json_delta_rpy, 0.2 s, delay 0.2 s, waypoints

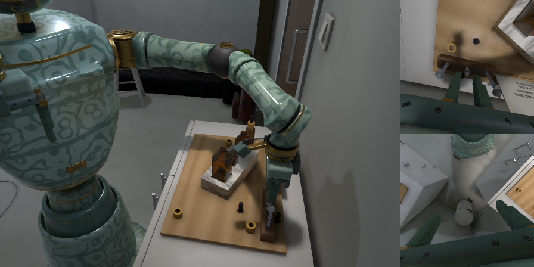R 390 -131 314, 0 0 -100, 0 100 0, 110. L 630 302 103, -1 0 -100, -63 78 0, 24. Base. Camera 881 -142 600, -62 54 -56, 66 76 0

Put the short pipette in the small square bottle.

{"right": {"position": {"x": -0.1, "y": -0.1, "z": 0.0}}, "left": {"position": {"x": 0.0, "y": 0.0, "z": -18.0}, "rotation": {"roll": 0.0, "pitch": -0.1, "yaw": 0.0}}, "base": {"forward": 0.4, "left": -0.3, "turn_left": 0.0}}
